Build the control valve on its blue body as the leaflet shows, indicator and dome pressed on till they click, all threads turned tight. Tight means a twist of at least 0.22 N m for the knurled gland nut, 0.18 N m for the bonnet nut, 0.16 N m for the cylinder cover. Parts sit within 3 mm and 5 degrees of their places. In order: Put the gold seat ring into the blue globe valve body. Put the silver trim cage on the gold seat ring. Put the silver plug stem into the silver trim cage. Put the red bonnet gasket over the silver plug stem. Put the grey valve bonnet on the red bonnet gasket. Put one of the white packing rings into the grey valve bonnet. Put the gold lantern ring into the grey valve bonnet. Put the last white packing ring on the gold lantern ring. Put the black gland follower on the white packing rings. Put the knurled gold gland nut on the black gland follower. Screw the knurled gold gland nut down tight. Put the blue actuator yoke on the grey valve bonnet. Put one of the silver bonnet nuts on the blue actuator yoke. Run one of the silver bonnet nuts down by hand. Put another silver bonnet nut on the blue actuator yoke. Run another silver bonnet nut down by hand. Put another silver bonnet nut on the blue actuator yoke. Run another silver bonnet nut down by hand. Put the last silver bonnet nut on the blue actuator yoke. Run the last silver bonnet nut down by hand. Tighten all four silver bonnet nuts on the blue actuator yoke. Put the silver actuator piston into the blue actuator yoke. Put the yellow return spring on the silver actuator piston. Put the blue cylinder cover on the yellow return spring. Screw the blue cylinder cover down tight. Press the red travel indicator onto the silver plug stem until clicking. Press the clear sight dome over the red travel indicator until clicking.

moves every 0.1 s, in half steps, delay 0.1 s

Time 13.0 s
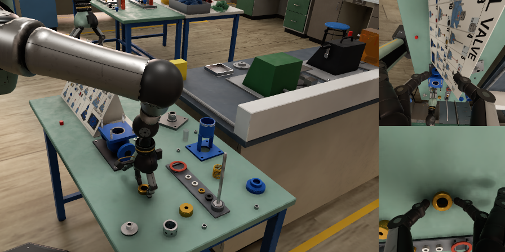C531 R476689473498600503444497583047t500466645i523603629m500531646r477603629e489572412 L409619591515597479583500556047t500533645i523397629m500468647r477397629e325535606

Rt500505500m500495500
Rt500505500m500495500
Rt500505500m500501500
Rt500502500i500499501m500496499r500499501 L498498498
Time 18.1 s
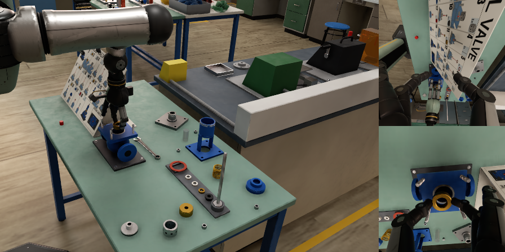C531 R446661525500600503444497583036t500472645i523585643m500526646r477585643e481556466 L409619591515597479583499556047t500533645i523397629m500468647r477397629e325535606

R492514500500500502500
R494512500
R496512498
R498512498
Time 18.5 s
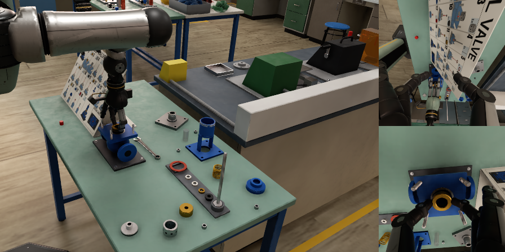C531 R445664525499600503444497583036t500472645i523585643m500526646r477585643e480559467 L409619591515597479583499556047t500533645i523397629m500468647r477397629e325535606

hold
hold
hold
R500498498
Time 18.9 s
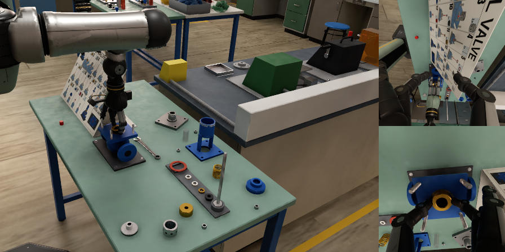C531 R444665525499600503444497583036t500472645i523585643m500526646r477585643e480560467 L409618591515597479583499556047t500533645i523397629m500468647r477397629e325535606

hold
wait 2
Rt500508498i500501499m500488497r500501499
Rt500503499i500501500m500495499r500501500
Rt500499500i500501500m500501500r500501500
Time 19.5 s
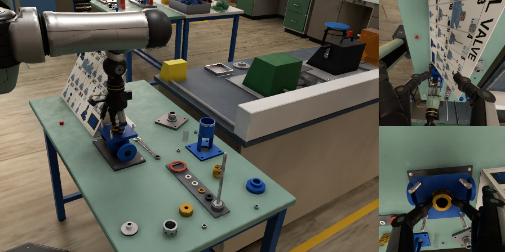C531 R444665525499600503444497583036t500472645i523585642m500526646r477585642e480560467 L409619591515597479583499556047t500533645i523397629m500468647r477397629e325535606

Rr500500501
Rt500499500i500499501
Rt500499500i500499500m500501500
Rt500497500m500502500
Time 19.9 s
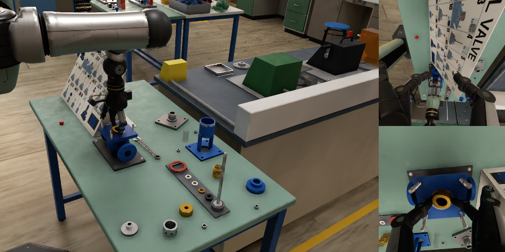C531 R444665525499600503444497583038t500471645i523585643m500527647r477584643e480560467 L409619591515597479583499556047t500533645i523397629m500468647r477397629e325535606

Rt500494500i500504497m500506500r500505497
Rt500493500i500511493m500506500r500510493
Rt500495500i500512492r500514490
Ri500511492r500512491
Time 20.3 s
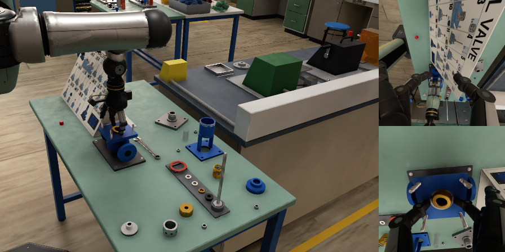C531 R444665525499600503444497583048t500467645i523591639m500532647r477590639e480560467 L409619591515597479583499556047t500533645i523397629m500468647r477397629e325535606

Rr500509493
Ri500506494r500505495
Ri500504497r500503497
Ri500504497
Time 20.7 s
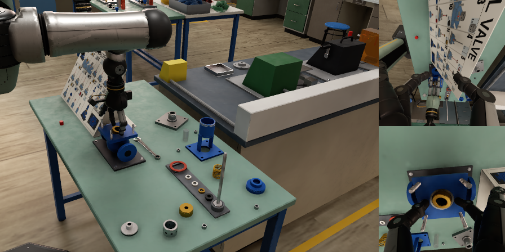C531 R444665525499600503444497583051t500465645i523597634m500533647r477601631e480560467 L409619591515597479583499556047t500533645i523397629m500468647r477397629e325535606

Ri500504496
Ri500503497r500503498
Ri500503497
R500488496i500503498r500504496
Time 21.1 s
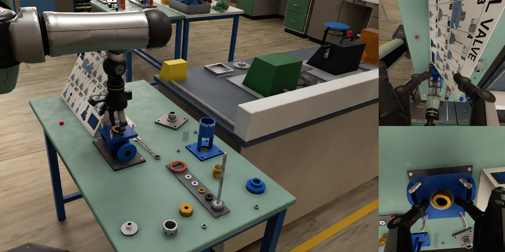C531 R444665525499600503444497583051t500465645i523599633m500533647r477600632e480560467 L409619591515597479583499556047t500533645i523397629m500468647r477397629e325535606

R500476492
R503480478i500504496
R508490464i500502498r500501499
R508500468
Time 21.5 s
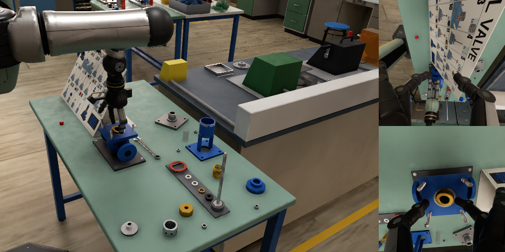C531 R445662524499600503444497583051t500465645i523601631m500533647r477602629e481558465 L409619592515597479583499556047t500533645i523397629m500468647r477397629e325535606

R503508482
R498510492
R496506498
R496504498
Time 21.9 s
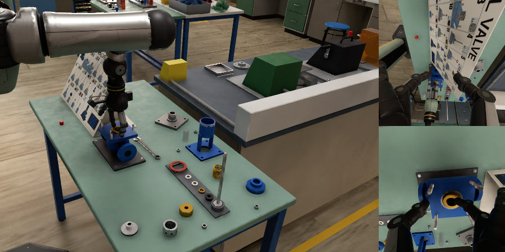C531 R446663519499600503444497583050t500465645i523602629m500533646r477603629e483558461 L409618591515597479583499556047t500533645i523397629m500468647r477397629e325535606

R494502498
R494500498
R494500498
R494500498
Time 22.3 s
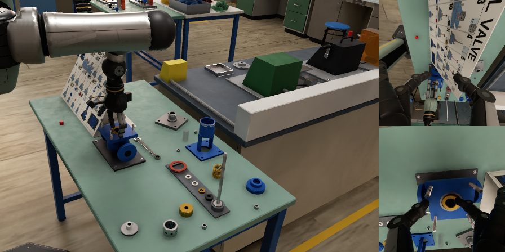C531 R445664519499600503444497583051t500465645i523602629m500534647r477603629e483559462 L409619591515597479583500556047t500533645i523397629m500468647r477397629e325535606

R494498498
R496494498
R498488500
R502488510
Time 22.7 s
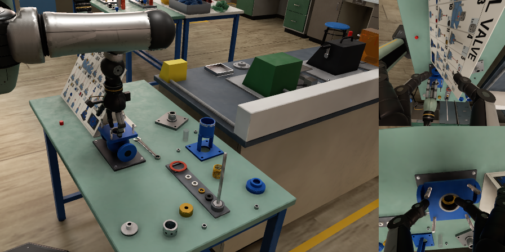C531 R444663520499600503444497583051t500465645i523602629m500534647r477603629e482559462 L409619591515597479583499556047t500533645i523397629m500468647r477397629e325535606

R501492524
R501494526
R501498520
R502498510
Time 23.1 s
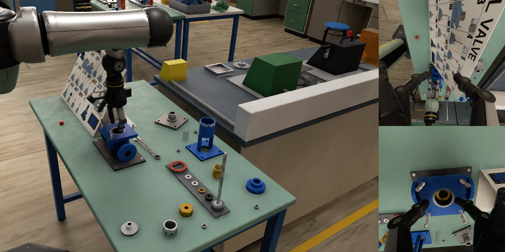C531 R444662525499600503444497583051t500465645i523602629m500534647r477603629e481558465 L409619592515597479583499556047t500533645i523397629m500468647r477397629e325535606

hold
hold
hold
hold
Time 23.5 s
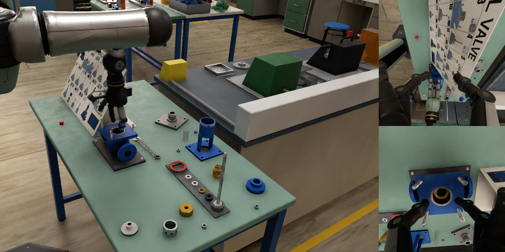C531 R444662526499600503444497583051t500465645i523602629m500534647r477603629e480558466 L409618591515597479583499556047t500533645i523397629m500468647r477397629e325535606

R507470482t500499500m500501500
R518442465t500497500m500502500e516454463
R533442442500500500500
R544462422498500500500t500498500m500502500
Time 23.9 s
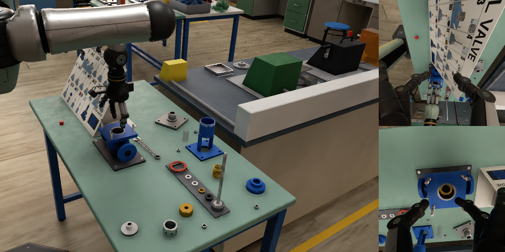C531 R447654521499600503444497583053t500464645i523602629m500534646r477603629e482553462 L409619592515597479583500556047t500533645i523397629m500468647r477397629e325535606

R550484412
R550500408498500500500
R548512408
R548520408498500500500e512504406
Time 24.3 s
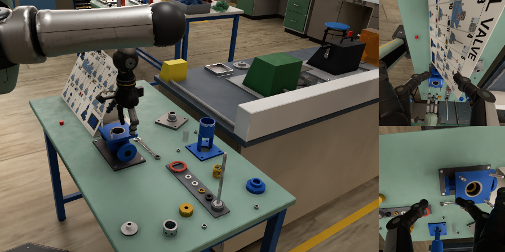C531 R457651504499600502444498583055t500463645i523602629m500536646r477603629e488550442 L409618591515597479583499556047t500533645i523397629m500468647r477397629e325535606

R548524408e506504408
R548526408498500500500
R548528408
R546530410498500500500
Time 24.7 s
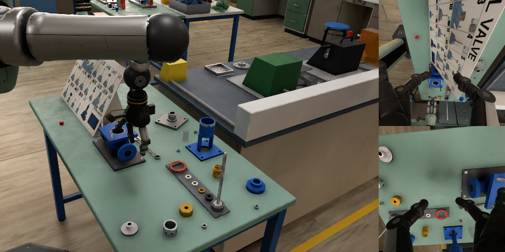C531 R470657482499600501444499583055t500463645i523602629m500536646r477603629e490551421 L409618591515597479583500556047t500533645i523397629m500468647r477397629e325535606

R546530412
R546532412e480512419
R546532412498500498500e478520423
R546532412e472530419
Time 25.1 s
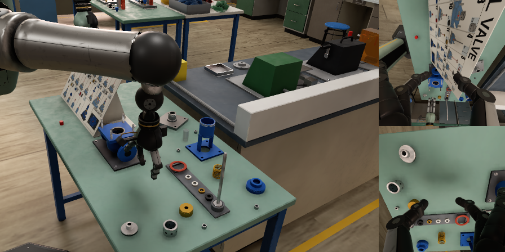C531 R479664466499600501444499583055t500463645i523602629m500536646r477603629e487555401 L409619591515597479583499556047t500533645i523397629m500468647r477397629e325535606

R546532412
R546534410
R544530416500500500500
R542530420e470520455
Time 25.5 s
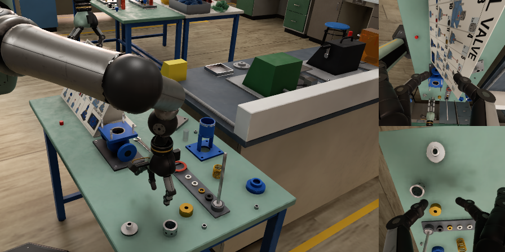C531 R492672444500600500444500583055t500463645i523602629m500536646r477603629e480560384 L409618591515597479583499556047t500533645i523397629m500468647r477397629e325535606

R537526430
R529520445
R518512463
R509508478
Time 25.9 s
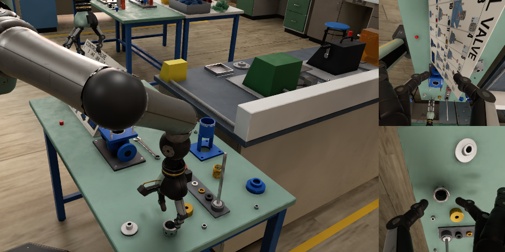C531 R500678430500600500444499583055t500463645i523602629m500536646r477603629e474563375 L409618591515597479583499556047t500533645i523397629m500468647r477397629e325535606

R504502490
hold
hold
hold
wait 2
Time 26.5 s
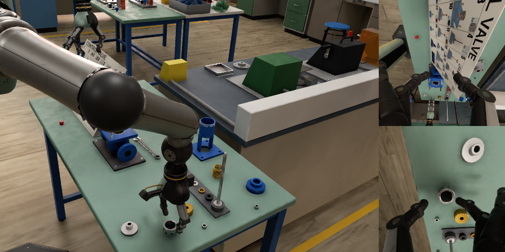C531 R501678429500600500444500583055t500463645i523602629m500536646r477603629e473563374 L409618591515597479583499556047t500533645i523397629m500468647r477397629e325535606

hold
R498498502
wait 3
R494514510
R489528518498500500500
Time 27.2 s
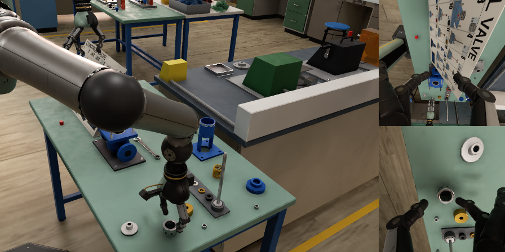C531 R501678429500600500444500583055t500463645i523602629m500536646r477603629e473563374 L409618591515597479583499556047t500533645i523397629m500468647r477397629e325535606

R491530512
R496524504
R498516498
R498506498
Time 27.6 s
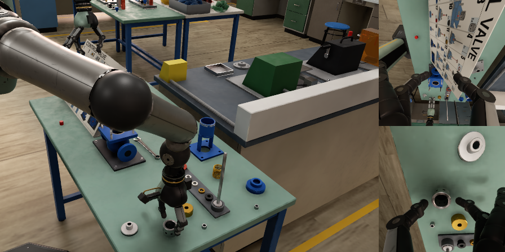C531 R499685432500600499444500583055t500463645i523602629m500536646r477603629e476566378 L410619591515597479583500556047t500533645i523397629m500468647r477397629e325535606

hold
hold
hold
Rt500502500m500498500
Rt500505500m500495500
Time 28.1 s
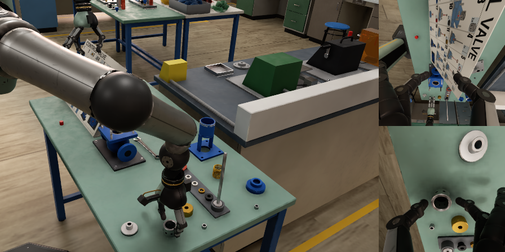C531 R499685431500600499444500583055t500463645i523602629m500536646r477603629e476566378 L409618591515597479583499556047t500533645i523397629m500468647r477397629e325535606

hold
Rt500505500m500495500
Rt500505500m500495500
Rt500505500m500495500
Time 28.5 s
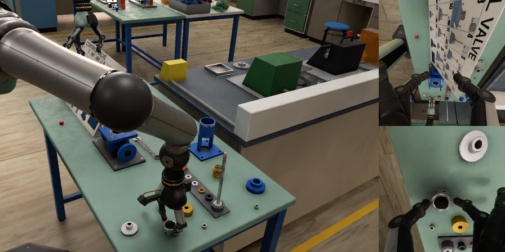C531 R499685431500600499444500583046t500467645i523602629m500531647r477603629e476566378 L409618591515597479583499556047t500533645i523397629m500468647r477397629e325535606

Rt500505500m500495500
Rt500501500m500495500
Rt500499500m500499500
R498500500t500504499i500499501m500494499r500499501
Rt500509498i500494505m500488497r500496504
Rt500513497m500484495r500494505
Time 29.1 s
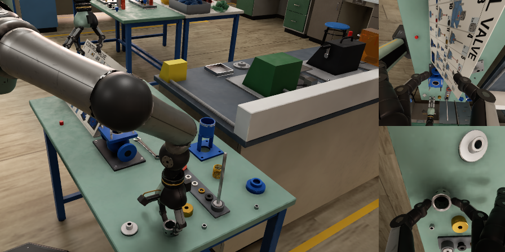C531 R499686431500600499444500583039t500470645i523602629m500527647r477603629e476566378 L409618591515597479583499556047t500533645i523397629m500468647r477397629e325535606

Ri500494505r500494505
R500494500t500512497i500494505m500484495r500494505
R498488500i500494505r500494505
R498480500i500493505r500493505
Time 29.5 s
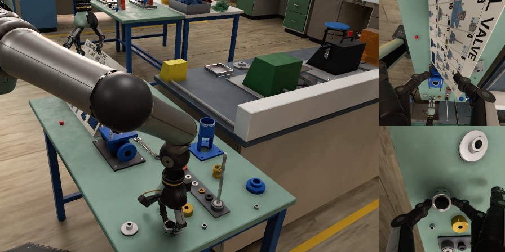C531 R500685431500600499444500583036t500472645i523595635m500525646r477596635e476566378 L409618591515597479583499556047t500533645i523397629m500468647r477397629e325535606

R498474500i500494504r500493505
R498474502
R498482500i500496502r500495503
Ri500496502r500497502
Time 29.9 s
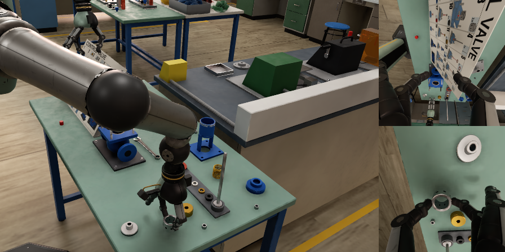C531 R499681432500600499444500583036t500472645i523588640m500525646r477589640e475565376 L409618591515597479583499556047t500533645i523397629m500468647r477397629e325535606

Ri500496502
Ri500495503r500498501
hold
R496496504
R485488527r500499501
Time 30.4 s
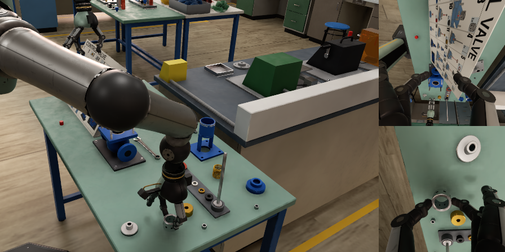C531 R500680431500600499444500583036t500472645i523583643m500525646r477585642e475564376 L409618591515597479583499556047t500533645i523397629m500468647r477397629e325535606

R471478553r500498501
R465474564e526492541
R465474566r500502499
R462472572r500500499
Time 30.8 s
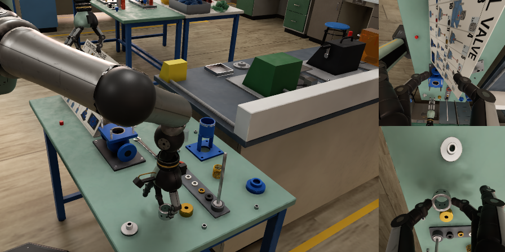C531 R494677441500600499444501583036t500472645i523581644m500525646r477583643e478564381 L409618591515597479583499556047t500533645i523397629m500468647r477397629e325535606

R456470576
R454466584r500501499
R452462590r500497501e532488580
R452460590r500495502e530482588
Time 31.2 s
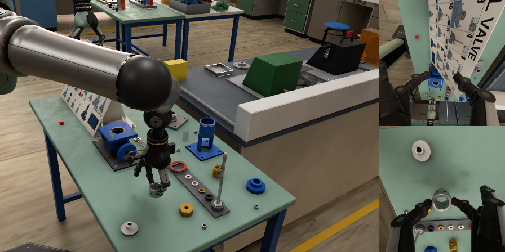C531 R487672455500600499444501583036t500472645i523581644m500525646r477583643e484563393 L409618591515597479583499556047t500533645i523397629m500468647r477397629e325535606

R452458590r500495502
R452456590r500496502
R452456586e513478595
R452456586e507460602
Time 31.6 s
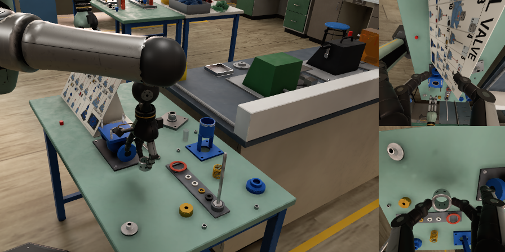C531 R475662478500600499444501583036t500472645i523581644m500525646r477579644e490559413 L409619591515597479583500556047t500533645i523397629m500468647r477397629e325535606

R450454588e499460606
R448458588e493468602
R448460588e483458603
R448470588502500500500e477464601
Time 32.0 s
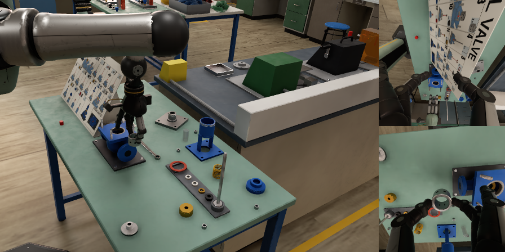C531 R463653497500600499444501583036t500472645i523581644m500525646r477578645e490551435 L409618591515597479583499556047t500533645i523397629m500468647r477397629e325535606

R446482586e473486597
R444502583e467506599
R446522578
R457530560
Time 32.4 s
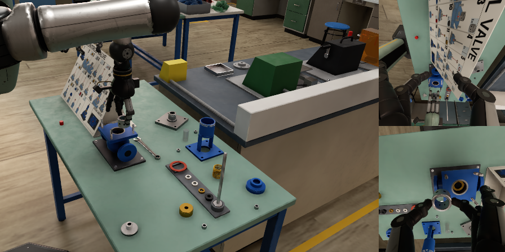C531 R451649516500600499444501583036t500472645i523581644m500525646r477578645e484547458 L409619591515597479583499556047t500533645i523397629m500468647r477397629e325535606

R472532535
R487528513
R498520500
R500508496
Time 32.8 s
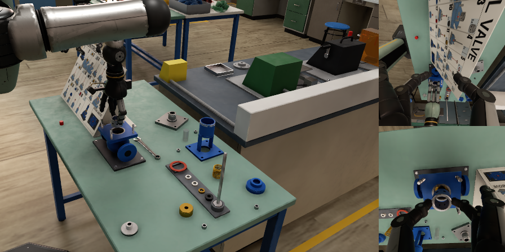C531 R444656526499600499444501583036t500472645i523581644m500525646r477578645e479553469 L409619592515597479583500556047t500533645i523397629m500468647r477397629e325535606

hold
R498498498
hold
hold
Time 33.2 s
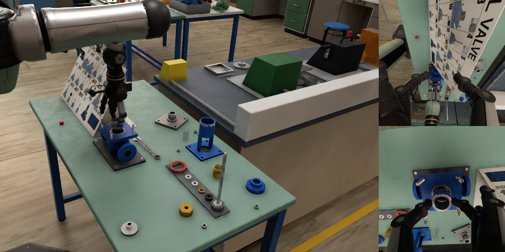C531 R444658526499600499444500583036t500472645i523581644m500525646r477578645e479554469 L409618591515597479583499556047t500533645i523397629m500468647r477397629e325535606

R500498496500500498500
hold
hold
hold
